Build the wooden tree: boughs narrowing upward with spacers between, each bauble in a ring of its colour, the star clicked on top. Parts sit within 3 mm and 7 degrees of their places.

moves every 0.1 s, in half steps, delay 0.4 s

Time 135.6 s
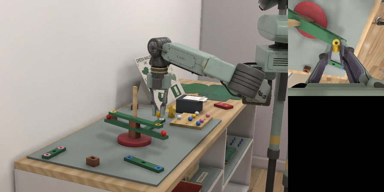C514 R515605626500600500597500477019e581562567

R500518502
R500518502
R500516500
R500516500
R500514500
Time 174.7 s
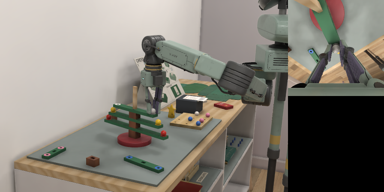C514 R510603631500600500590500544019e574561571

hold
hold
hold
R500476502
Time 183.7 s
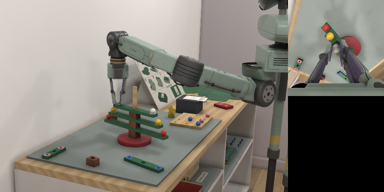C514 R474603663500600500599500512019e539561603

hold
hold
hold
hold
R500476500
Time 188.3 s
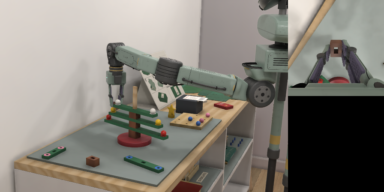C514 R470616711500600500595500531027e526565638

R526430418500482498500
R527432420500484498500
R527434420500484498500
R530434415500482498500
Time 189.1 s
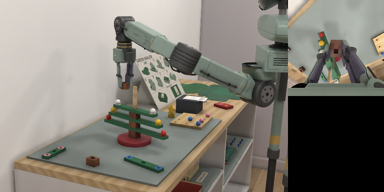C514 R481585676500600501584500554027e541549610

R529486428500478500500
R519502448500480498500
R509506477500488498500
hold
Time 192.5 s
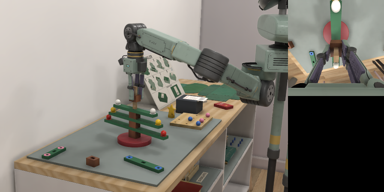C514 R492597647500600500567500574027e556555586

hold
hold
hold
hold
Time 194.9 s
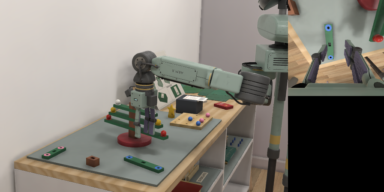C514 R501618592500600501567500574045e586569563

R500506498
hold
hold
R500520502
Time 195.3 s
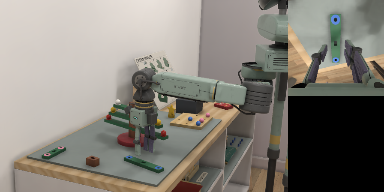C514 R502628586501600501566499575045e588574562

R500538502498500502500
R500542500
R500536500500500500475
R500524500
R500512500
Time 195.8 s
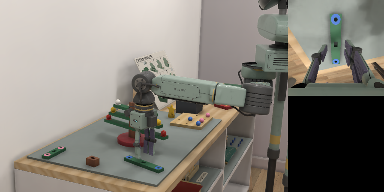C514 R502632586500600500566500575045e588576561

R500504500
hold
hold
hold
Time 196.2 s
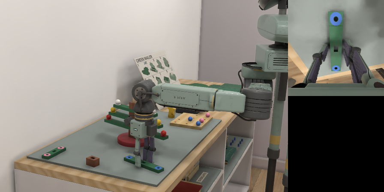C514 R501638586500600500566500575034e588579561

hold
R499474504
R498446511
R496424526
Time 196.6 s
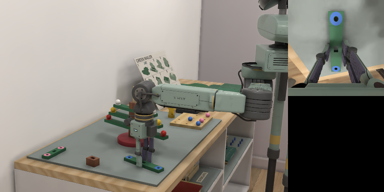C514 R502638586500600500566500575029e588579561

R491414543
R490410556502500502500
R490412562
R488414564
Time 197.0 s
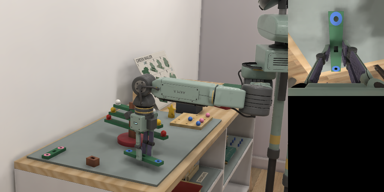C514 R501628589499600500566500575029e587574562

R488416564
R488418564
R489420566
R488420573
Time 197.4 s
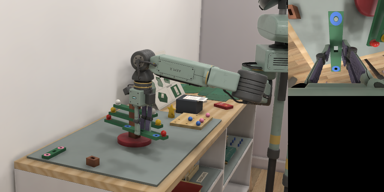C514 R499608602499600501566500575029e581563566

R488426574
R487430579500502502500
R486438583
R488450591500500500500
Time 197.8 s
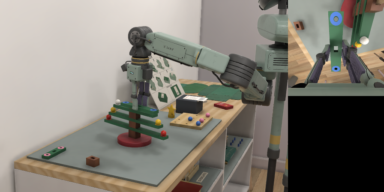C514 R496590617499600501566500575029e573553574

R488464593500500498500
R490488574
R495506548498500498500
R497508523
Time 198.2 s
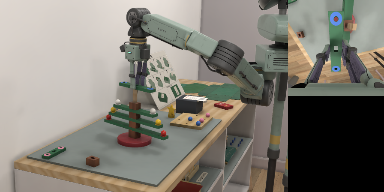C514 R494576635498600501566500575029e564544585

hold
hold
hold
hold
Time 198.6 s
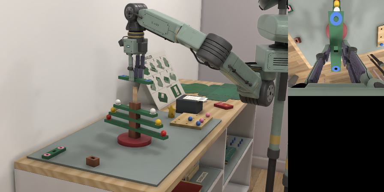C514 R492575647500600499567501575029e558542592

R500502500
R500506500
R500508500
R500510500
R500510500
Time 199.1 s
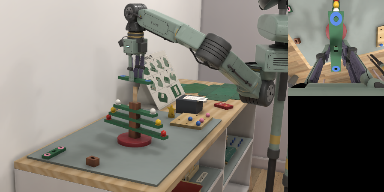C514 R492575647500600500567500575029e558542592

R500510500
R500510500
R500510500
R500510500
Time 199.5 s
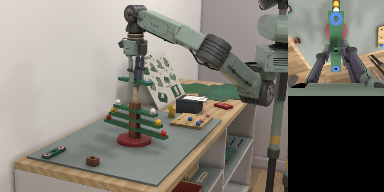C514 R492577647500600500567500575029e558543592

R500510500
R500510500
R500510500
R500510500
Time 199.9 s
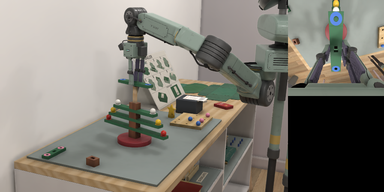C514 R492580647500600500567500575029e558544591

hold
hold
R500500500
hold
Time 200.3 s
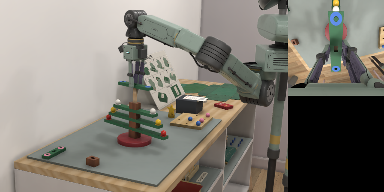C514 R492582647500600500567500575029e558545590

R500504500
R500520500
R500540500
R500552500
R500554498
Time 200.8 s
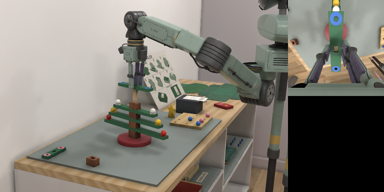C514 R492583647500600500567500575029e558545590

R500544500
R500528500
R500512500
R500504500500500498510
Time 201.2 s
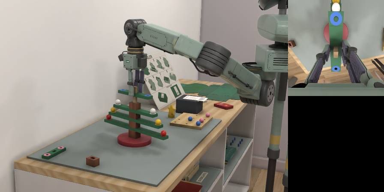C514 R492593647500600500567500575029e557549587

hold
hold
hold
hold
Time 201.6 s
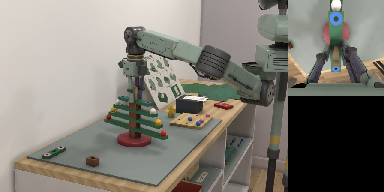C514 R492597647500600500567500575030e557551587

hold
R502476500500498500500
R509454496500494500500
R539452489500492498500
R569468486498490498500
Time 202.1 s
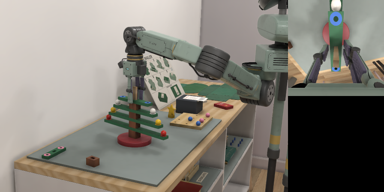C514 R492597647501600499567500575039e557551587

R583492506498494498500
R586514536500498498494e515520476
R581526557e493528487
R569528566500502498500
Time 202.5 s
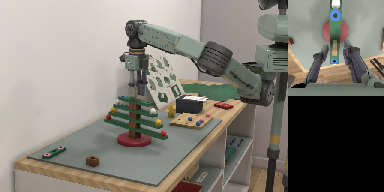C514 R498589646501600499563500578039e563546585

R564530574500504498500e479500515
R561532578502504500500e459522520
R557536577e454524525
R555538578502504500500e459506534
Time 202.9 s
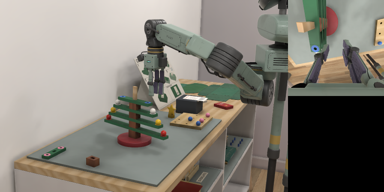C514 R516592654501600498562501579033e565548582

R555538578e450514540
R555540578502504500500e441526546
R553546578e445514556
R548544577502504500500e442518562
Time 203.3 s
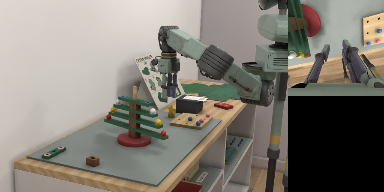C514 R529599671501600499564501577033e556551588

R550544575e438532572
R548548577502504500500e446522576
R546548574502504500500e460504577
R545548570502504502500e466500577
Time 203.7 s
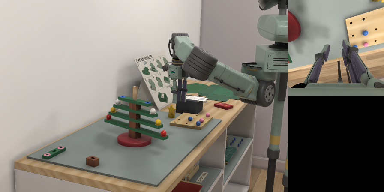C514 R541608688500600499566501575033e543554601

R532544550502504502500
R519536529502504500500
R509520510
R503506503
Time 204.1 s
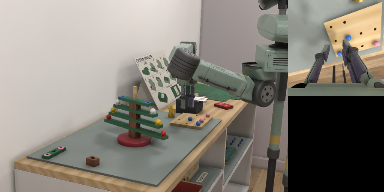C514 R552619705501600499568500573033e533557619

hold
R498500500
hold
hold
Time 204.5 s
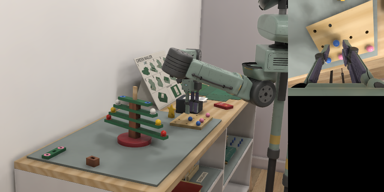C514 R556625710500600500570500572033e531558624

R500516498
R498534498500502502500
R498540500
R500534502500500500477
R502522500
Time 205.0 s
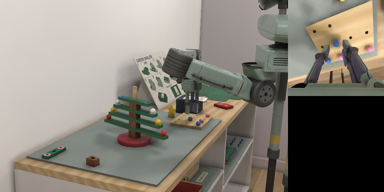C514 R555627710500600500570500572033e531559624

R500510500
R500504500
hold
hold
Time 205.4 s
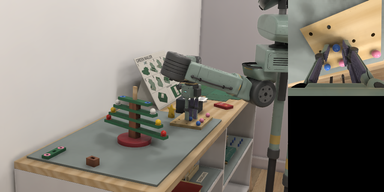C514 R555634710500600500570500572030e530561625

hold
hold
R500474500
R495446497
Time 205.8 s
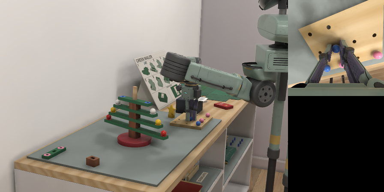C514 R555634710500600500570500572019e530561625

R473430482
R448428463
R429436451
R422446446e525506439
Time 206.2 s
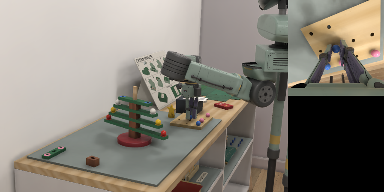C514 R555628710500600500570500571019e531559623

R417452443
R415454444
R418456445
R415456442500498500500
